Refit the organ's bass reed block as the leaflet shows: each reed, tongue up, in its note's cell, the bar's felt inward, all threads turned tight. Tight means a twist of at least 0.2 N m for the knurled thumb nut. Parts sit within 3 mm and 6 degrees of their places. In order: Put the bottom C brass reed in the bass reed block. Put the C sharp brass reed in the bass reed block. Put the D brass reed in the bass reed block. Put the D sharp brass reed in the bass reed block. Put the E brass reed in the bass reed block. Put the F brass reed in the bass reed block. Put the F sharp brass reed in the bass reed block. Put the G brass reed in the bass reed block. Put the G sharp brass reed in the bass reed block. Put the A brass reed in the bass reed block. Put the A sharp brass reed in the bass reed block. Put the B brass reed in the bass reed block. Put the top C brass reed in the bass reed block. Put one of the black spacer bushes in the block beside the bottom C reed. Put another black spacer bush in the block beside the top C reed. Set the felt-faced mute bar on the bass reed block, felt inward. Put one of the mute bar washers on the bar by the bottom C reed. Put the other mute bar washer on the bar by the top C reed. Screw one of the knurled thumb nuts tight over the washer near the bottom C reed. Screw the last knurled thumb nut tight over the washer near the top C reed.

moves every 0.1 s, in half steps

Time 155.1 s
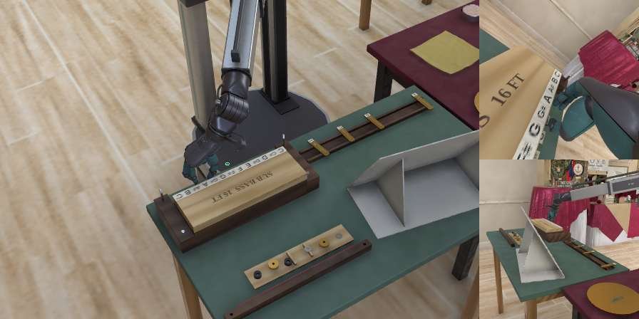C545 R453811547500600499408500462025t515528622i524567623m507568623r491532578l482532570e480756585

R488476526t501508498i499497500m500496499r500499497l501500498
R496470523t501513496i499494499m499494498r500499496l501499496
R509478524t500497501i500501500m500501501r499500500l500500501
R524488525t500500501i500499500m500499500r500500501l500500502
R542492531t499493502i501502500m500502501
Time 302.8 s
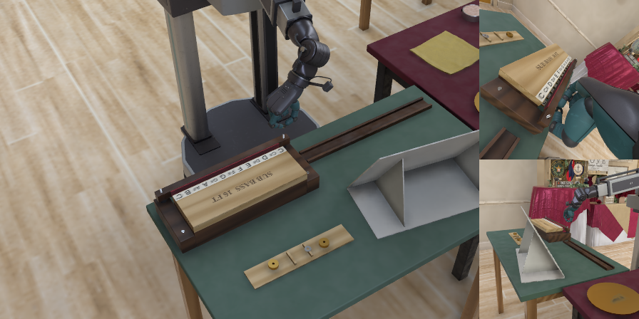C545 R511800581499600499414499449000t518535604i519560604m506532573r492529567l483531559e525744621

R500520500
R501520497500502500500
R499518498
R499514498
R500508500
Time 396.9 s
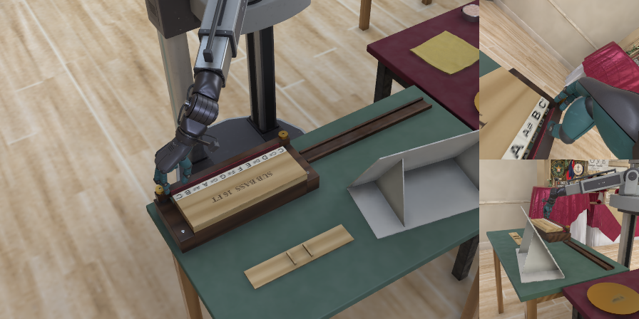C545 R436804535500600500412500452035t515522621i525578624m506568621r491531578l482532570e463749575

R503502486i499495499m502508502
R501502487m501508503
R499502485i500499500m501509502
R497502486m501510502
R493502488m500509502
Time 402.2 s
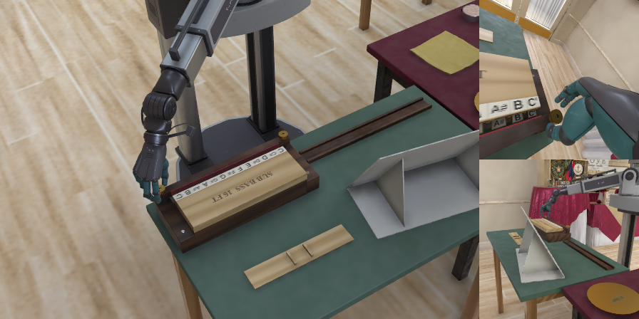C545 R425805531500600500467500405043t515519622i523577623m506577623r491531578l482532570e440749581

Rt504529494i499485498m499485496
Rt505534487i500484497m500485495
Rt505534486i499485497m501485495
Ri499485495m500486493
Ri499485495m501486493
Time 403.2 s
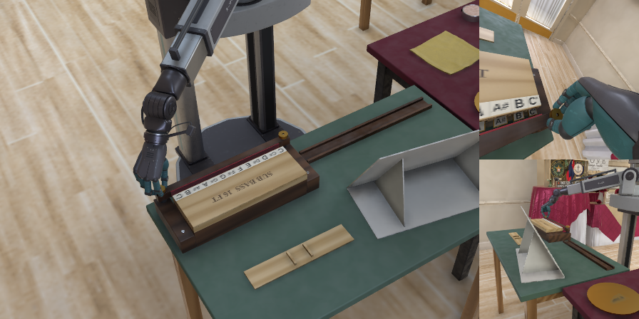C545 R425805532500600501468500405018t518527623i522560621m504560619r491531578l482532570e440749581

R503500503498502501500
R504500511498506501500
R506500517500508500500
R506500517500510500500
R505500513500514500500t503525488i498482494m501484492
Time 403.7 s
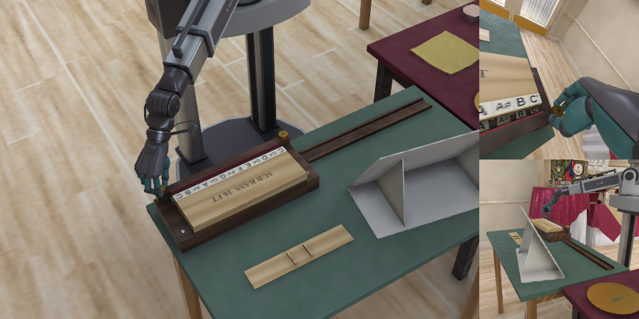C545 R426805534500600499461499408017t518535621i523568623m504567621r491531578l482532570e442749583

R506500511502520499500t502522490i498479494m501482492
R505500509503524501500i498478493
R507500508503528501500t501520491m501480491
R507500508502530499500
R507500508502530499500
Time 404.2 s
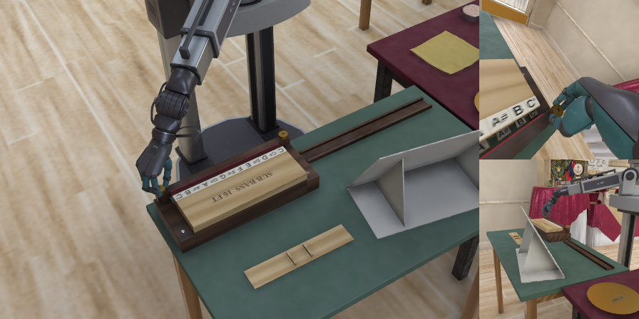C545 R426805534500600499441499420017t518535621i524568623m505568622r491531578l482532570e447749582

R507500508503530501500
R507500508503530501500
R507500508503530501500
R507500508502530499500
R509500507502532499500
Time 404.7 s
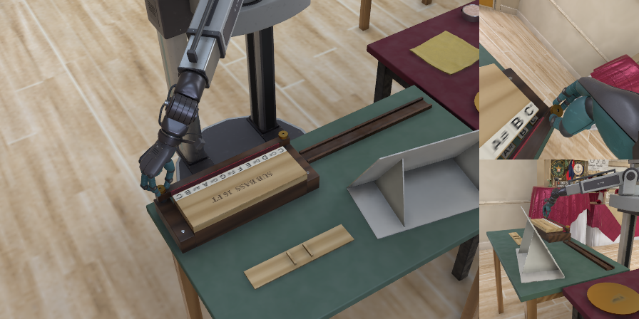C545 R426805533500600499421499439017t517536621i525568623m506568622r491531578l482532570e453749578

R509500507502532499500
R509500507502530499500
R509500507503530501500
R509500507503530501500
R509500507502530499500
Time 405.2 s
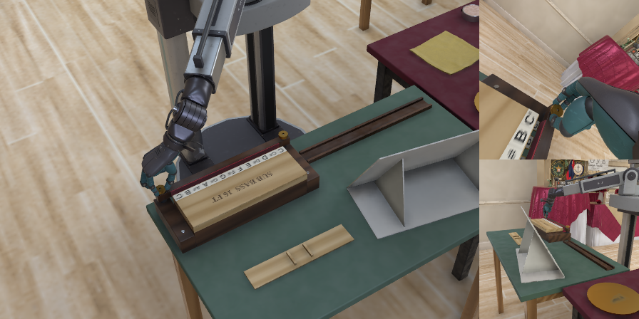C545 R427805533499600499408499460017t517536621i525568623m506569622r491531578l482532570e457750572

R509500507502526499500
R509500507502520499500
R509500507502512499500
hold
hold
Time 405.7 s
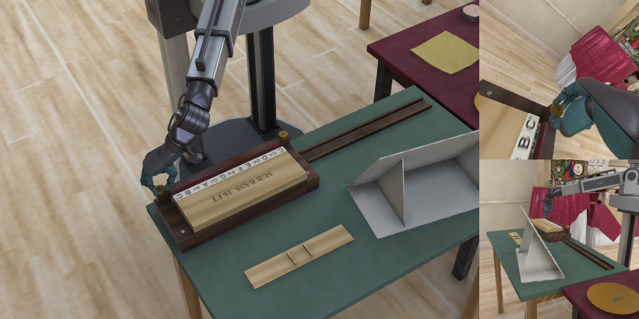C545 R427805533499600500404499473017t517536621i525568623m506569622r491531578l482532570e459750568

R509500507502510499500
R509500507502516499500
R511500507502518499500
R511500507501520497500
R510500505501518497500
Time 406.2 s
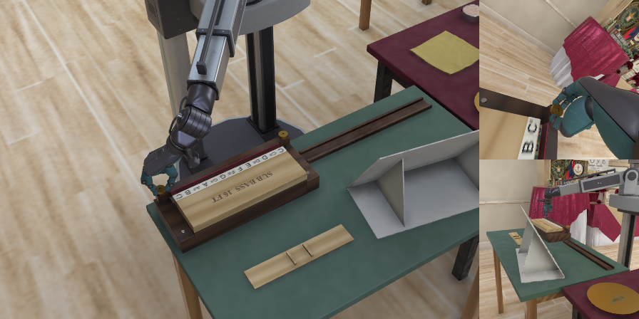C545 R427805533499600500401499486018t516536621i526568623m506569622r491531578l482532570e460750565

R511500507502514499500
R509500507
hold
hold
R511500507501510497500
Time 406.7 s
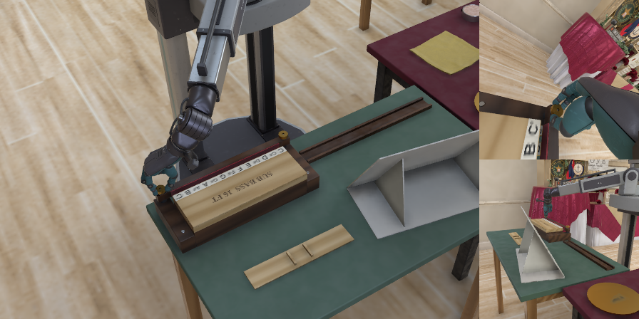C545 R427805533499600500401499490018t516536621i526568623m506569622r491531578l482532570e460750563

R510500505500518500500
R510500505502520499500
R510500505502518499500
R510500505502516499500
R510500505501514497500
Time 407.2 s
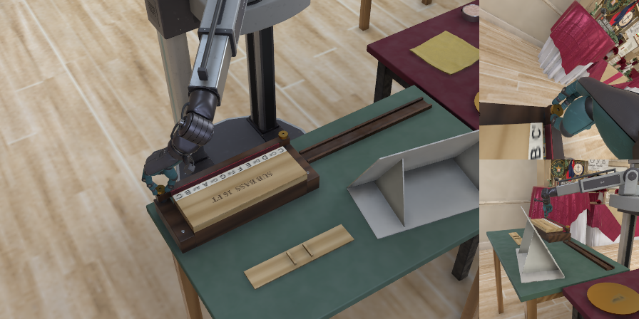C545 R427805532499600500400499504017t516536621i526567623m505569622r491531578l482532570e461750559

R510500505501510497500
hold
R511500507
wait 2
R511500507500508500500
R510500505500516500500
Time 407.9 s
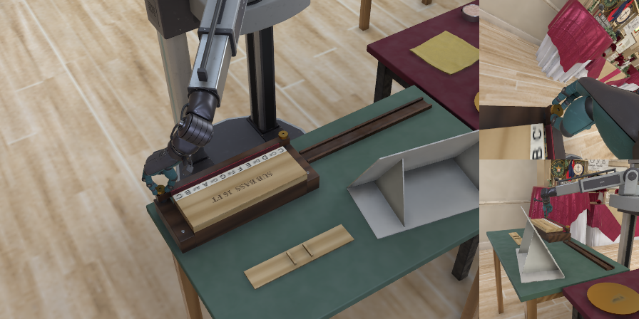C545 R427805532499600499400499509016t515537621i527567623m505569622r491531578l482532570e461750558

R510500505502520499500
R510500505502520499500
R510500505502518499500
R510500505501514497500
hold
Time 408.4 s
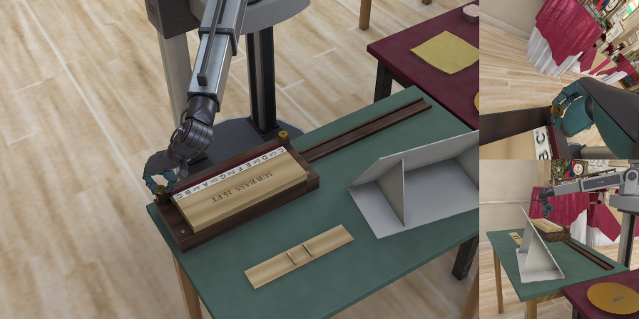C545 R427805532499600500403499523016t515537621i527567622m505570622r491531578l482532570e460750553

R511500507502506499500
R511500507502504499500
hold
Rt503514494i496484495m500483493
Rt501505498i498495499m500494498
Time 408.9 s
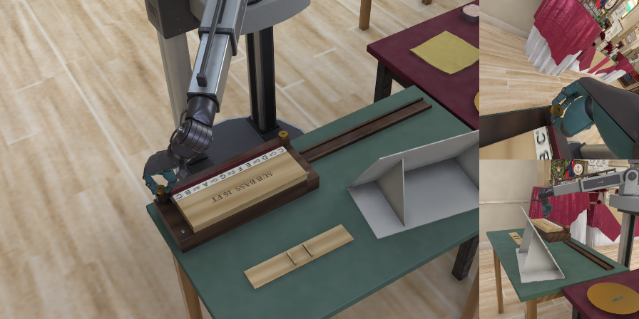C545 R427805532499600500403499524016t515537621i528566622m505570622r491531578l482532570e460750553

Rt500499500i500501500m500501500
hold
Rt500498500i498499500m500499500
Rt500498500i498498499m500499499
Rt500496500i498500499m500501499
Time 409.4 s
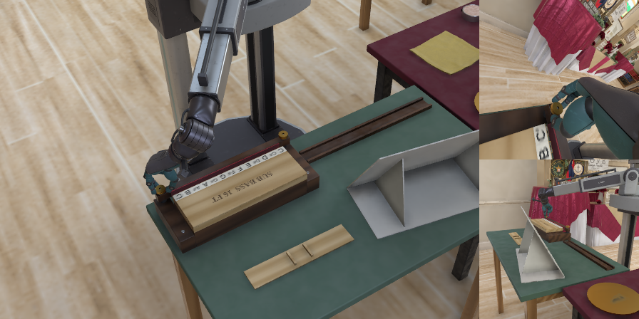C545 R428805533500600500403500525023t515535621i529573623m505573623r491531578l482532570e461750553

Rt500490501i498503500m500505500
Rt500486501i495506500m501508500
Rt500488501i495506500m501506500
Ri496505500m501502500
Rt500496500i498502500m500498500
